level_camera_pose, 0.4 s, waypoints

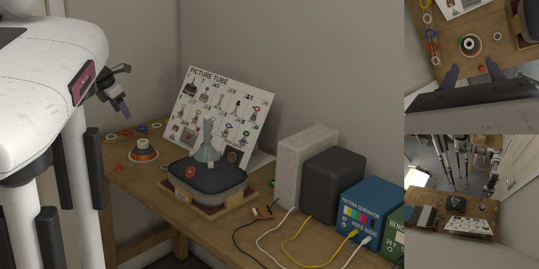R -272 673 1540, 32 92 24, 60 0 -80, 62. Base. Camera 1635, 0 44 90, 100 0 0
R432668635532592524560500420062 B500500500

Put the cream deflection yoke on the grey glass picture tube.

R441678640545589508518500402062
